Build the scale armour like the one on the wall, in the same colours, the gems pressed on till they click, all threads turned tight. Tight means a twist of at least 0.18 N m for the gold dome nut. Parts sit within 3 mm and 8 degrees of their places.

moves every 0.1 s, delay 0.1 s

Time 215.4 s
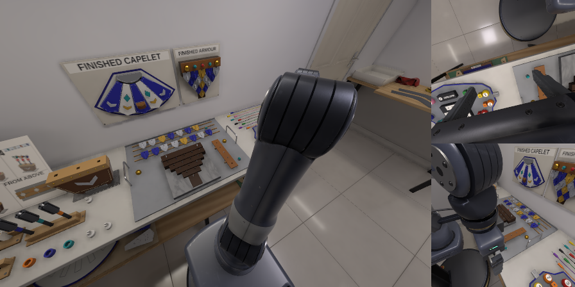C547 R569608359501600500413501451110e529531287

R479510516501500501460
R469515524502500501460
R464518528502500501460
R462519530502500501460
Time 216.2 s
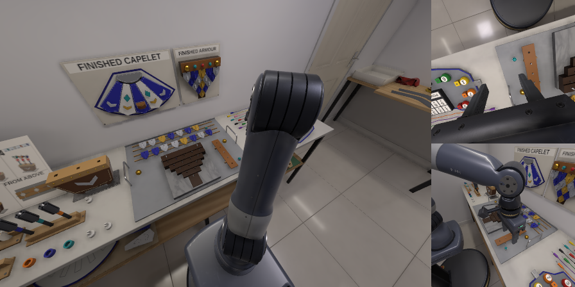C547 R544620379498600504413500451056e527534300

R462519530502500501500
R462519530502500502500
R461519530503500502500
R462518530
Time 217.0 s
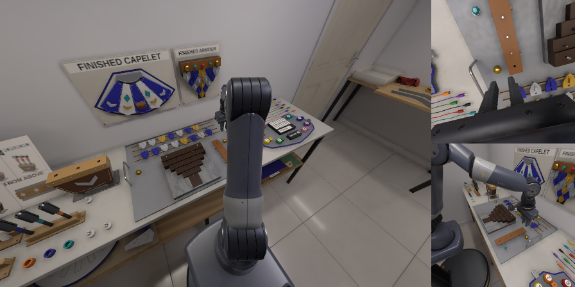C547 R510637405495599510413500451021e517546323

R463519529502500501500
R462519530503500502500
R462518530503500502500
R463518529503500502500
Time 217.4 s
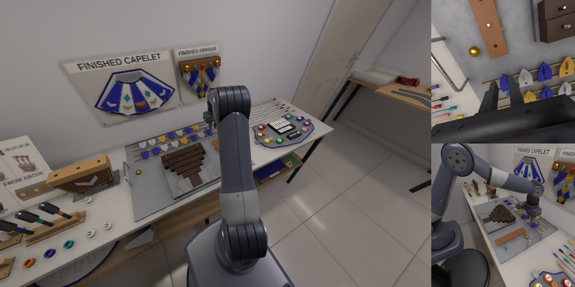C547 R493646419493599513413500451021e510556334

R463519530
R463519530502500501500
R464518528503500501500
R470514523
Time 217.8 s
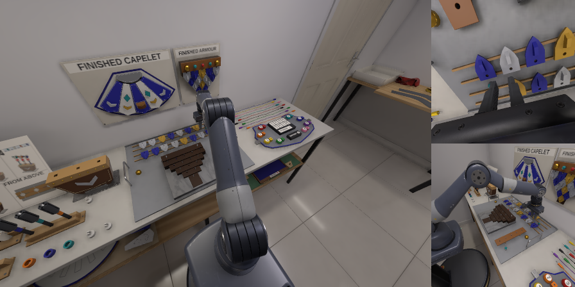C547 R476654432491598515413500451021e501572345

R479509516502500501500
R490505509
R497501502
hold
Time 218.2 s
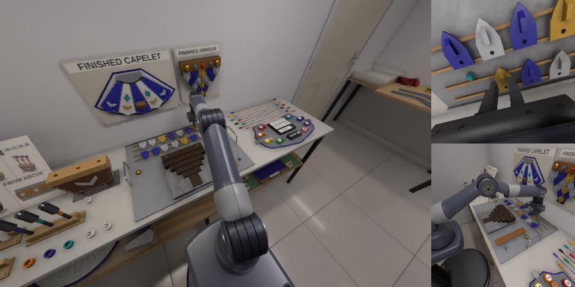C547 R466659439491598518413500451021e496584350

hold
hold
hold
R502498499
hold
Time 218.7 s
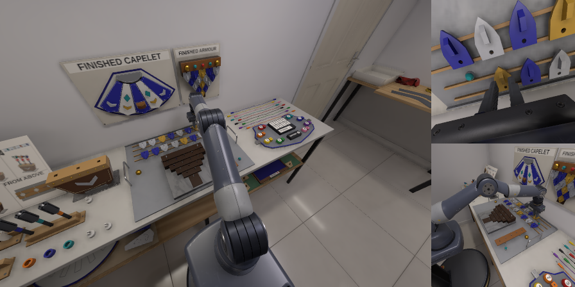C547 R466659439490598518413500451021e496584350

hold
hold
R500503500500501500500
R500507500
R500509500
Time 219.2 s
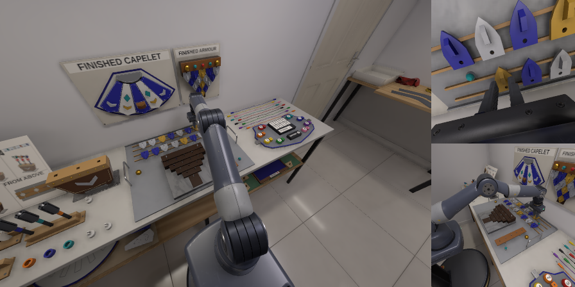C547 R466660440490598518412500452021e496584350

R501507499
R501504499
R500502499
hold
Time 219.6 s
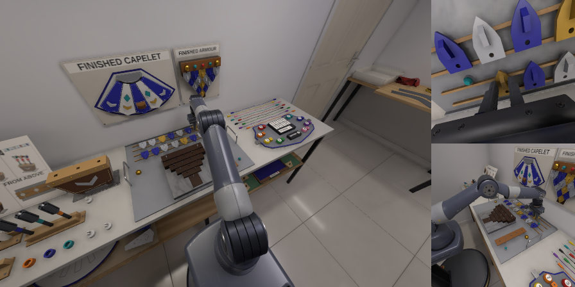C547 R466663440490598518412500452021e496585351

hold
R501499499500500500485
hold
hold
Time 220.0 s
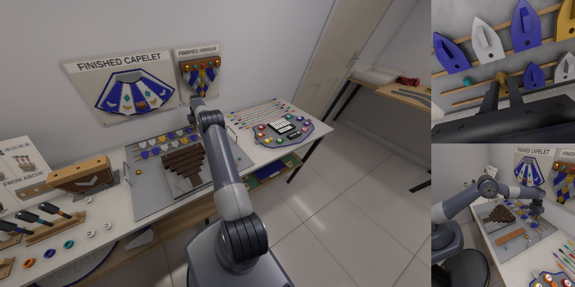C547 R466663440491598518412500452015e496586351

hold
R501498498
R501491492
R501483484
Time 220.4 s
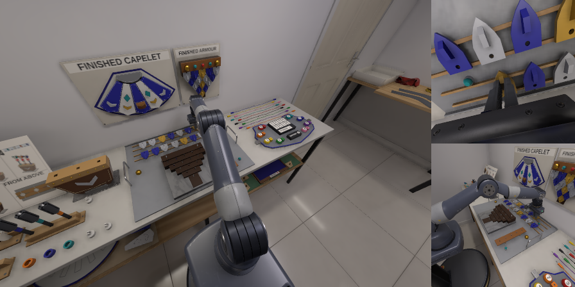C547 R466663439491598518412500452007e496585351

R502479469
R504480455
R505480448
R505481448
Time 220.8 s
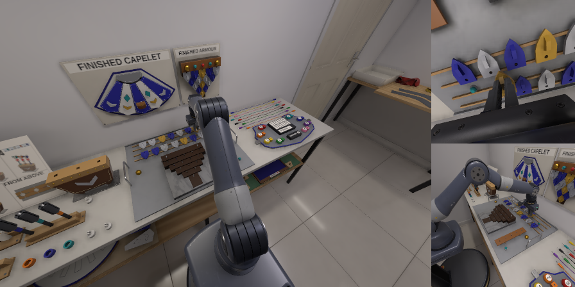C547 R467655424490598519412500452009e498568341

R505481448
R505481447
R505484447
R504488447
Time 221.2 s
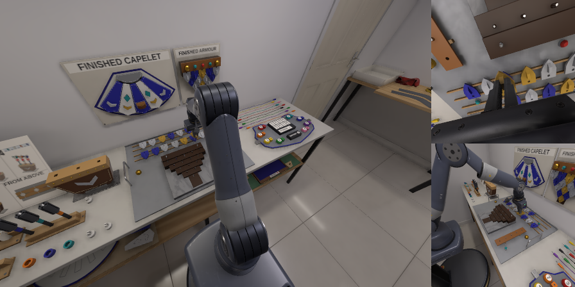C547 R470647401490598519412501452007e501549324

R505493446
R505498444
R505503445
R505506446
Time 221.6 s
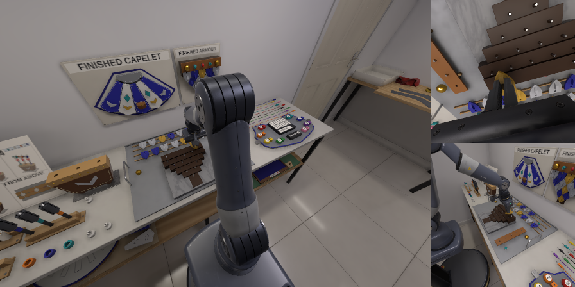C547 R472645378490598519412500452007e505538307

R505508447
R505510446
R505512446
R505512448
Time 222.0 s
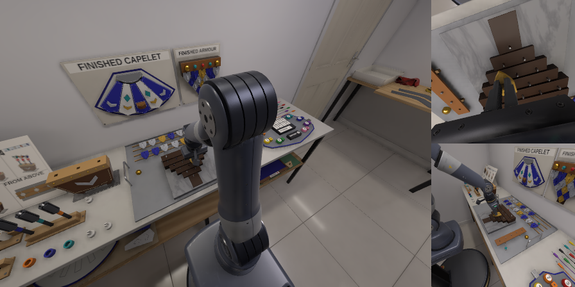C547 R474648357490598519412500452007e508533293

R504512457
R503511467
R502507483
hold
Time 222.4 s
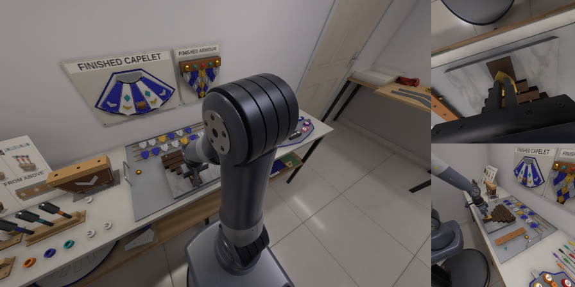C547 R476654338490598519412500452007e511531284

R500500500
hold
R501500500
R501504501503500501500
R501508500506500503500
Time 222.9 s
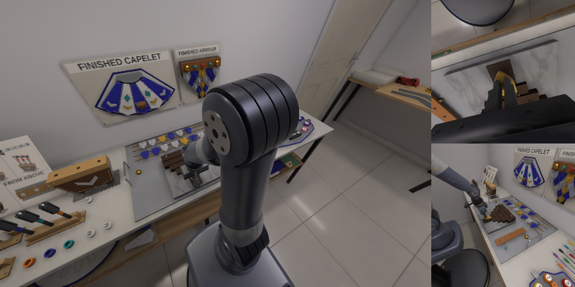C547 R476655337490598518412500452007e511531284

R501508500
R500507500
R500506500
R501505500
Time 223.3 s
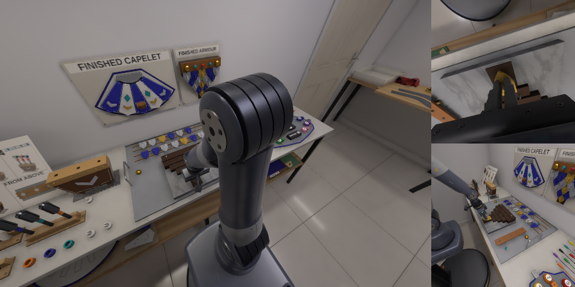C547 R476658337487596523412500452007e510531286

R501504500
R500502500500500500513
hold
R501500500
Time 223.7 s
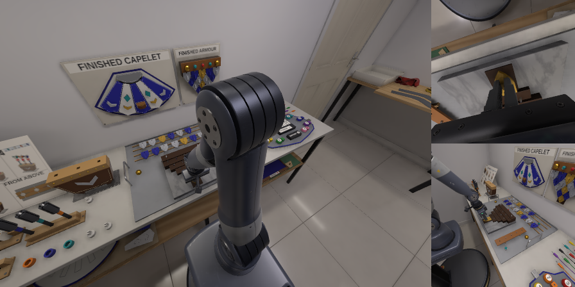C547 R476660337487596523412500452007e509531287

R501500500
R501498501
R501491503
R502484508
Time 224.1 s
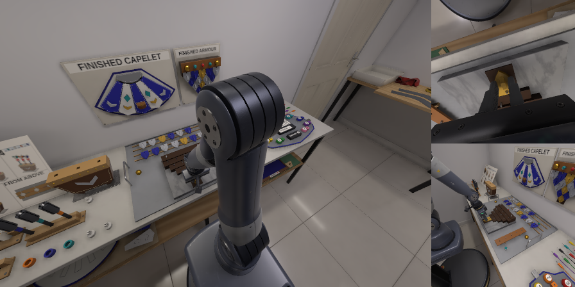C547 R476660337487596523412500452020e509531287

R504485523498500499500
R506491538497500498500
R507494547496500498500
R508495548496500498500
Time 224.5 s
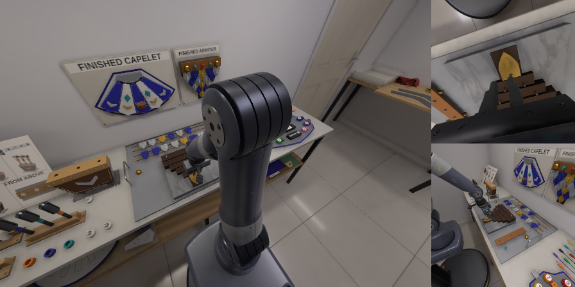C547 R477654347489597521412500452020e510532289

R509495548497500498500
R509494549497500498500
R509494549497500498500
R508495549497500498500
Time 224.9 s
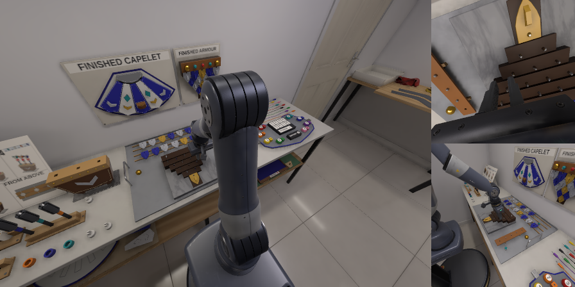C547 R480652365491598516412500452020e508536303

R508497548497500498500
R509500549497500498500
R509504548497500499500
R508507547497500499500
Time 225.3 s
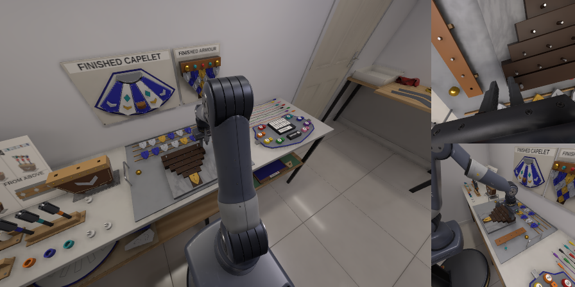C547 R483650387495599510412500452020e507544318

R508509547497500498500
R508511547497500498500
R508511547497500498500
R508510545498500498500
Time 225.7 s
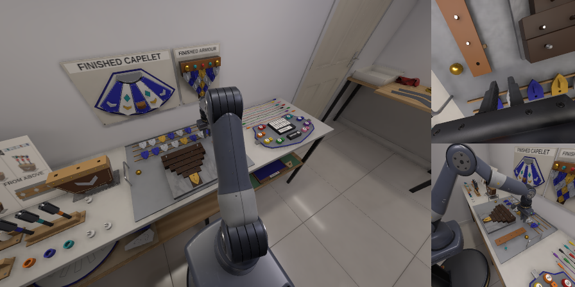C547 R487654408497600504412500452020e506558335

R507508538498500499500
R505506527499499499500
R502502514
hold
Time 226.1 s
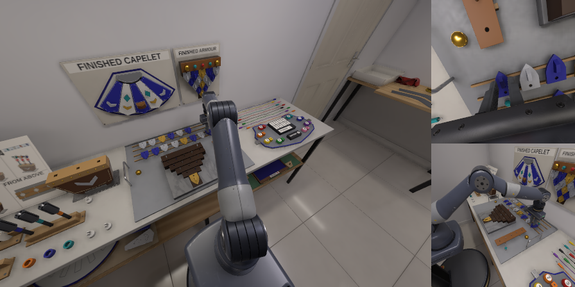C547 R490658426500600500412499452020e506575348

hold
R500499499
hold
hold
hold
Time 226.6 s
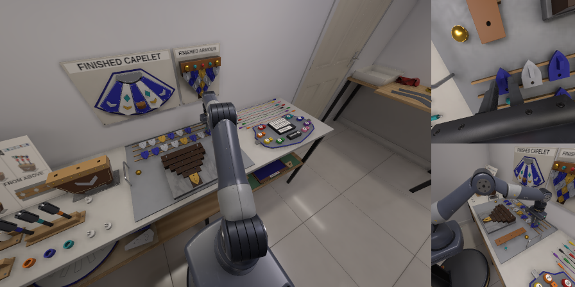C547 R490659428500600500413500451020e505576349

hold
R500500499
hold
R500499499
hold
R500502499500501500500
R500509499
R500512499
R501509499
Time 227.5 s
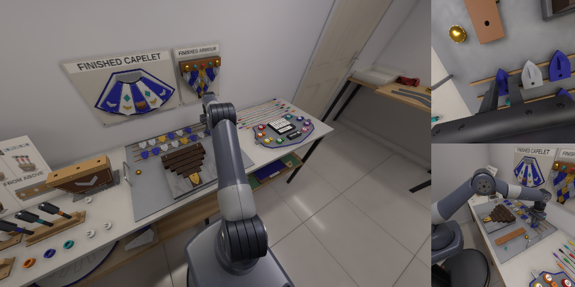C547 R490660428500600500412500452020e505577349

R501506499
hold
R500501500
R500500500500500500486
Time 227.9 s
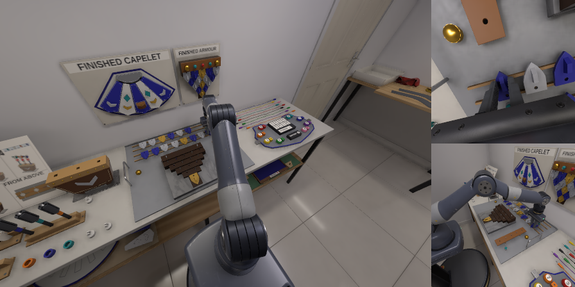C547 R490664428500600500412500452020e505578350

R500500499
hold
hold
R500498498
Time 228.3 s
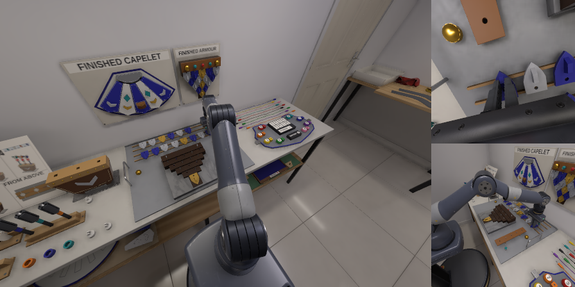C547 R490664428500600500412500452008e505579350

R500491494500500500497
R498484487
R496480473
R494480459
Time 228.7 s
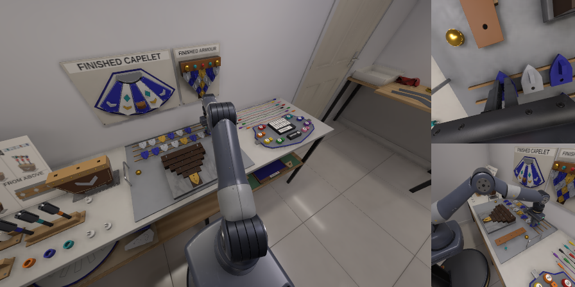C547 R489661425500600500412500452008e505574347

R492481453
R492482453
R492482452
R493482451
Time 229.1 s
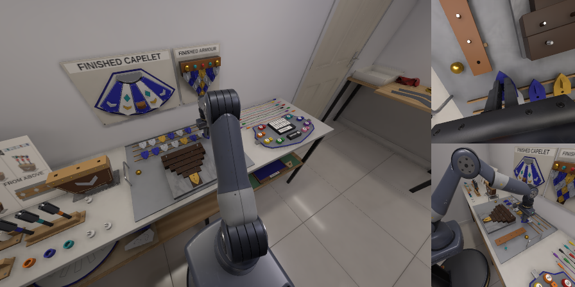C547 R486653407500600500412500452008e505557334

R493483451
R493485451
R492494452
R492502451
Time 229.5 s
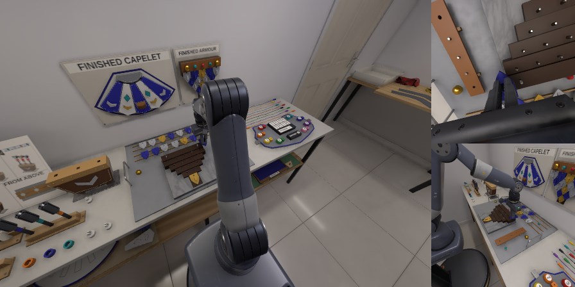C547 R483646385500600500412500452008e505544317

R492507450
R492509450
R492511451
R493512454
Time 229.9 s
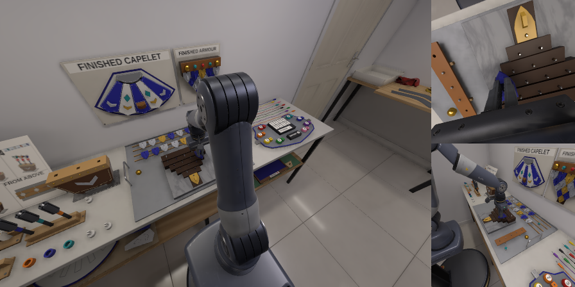C547 R480648366500600500412500452008e506537304

R495511463
R497509473
R498504486
R500501496
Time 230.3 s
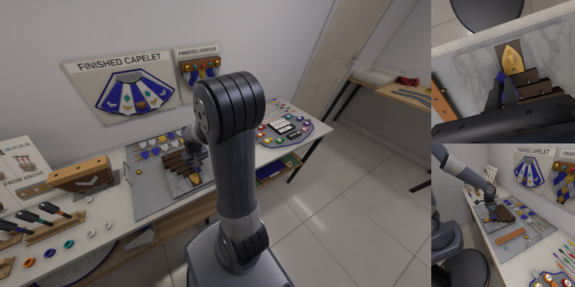C547 R477654347500600500412500452008e506534297

hold
R501500500
hold
hold
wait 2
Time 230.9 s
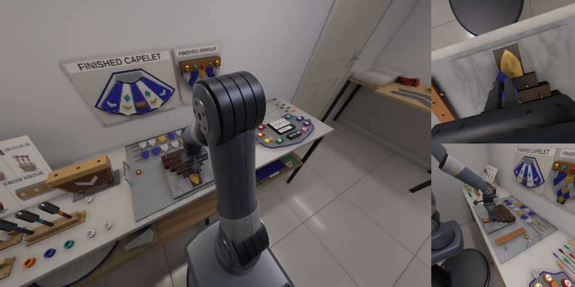C547 R477654346500600500413500452008e506534297

R500500501
hold
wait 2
R501502499
R501504500501501500500
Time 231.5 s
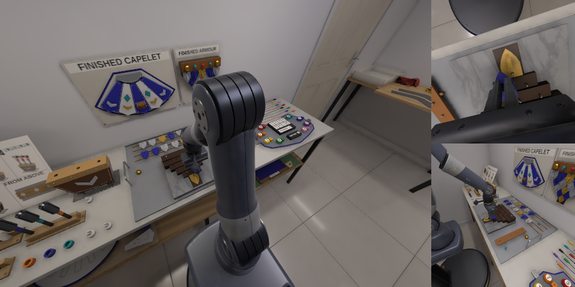C547 R477654347500600500413500452008e506534297

R501506500
R501507500500500500500
R501507500
R501505500
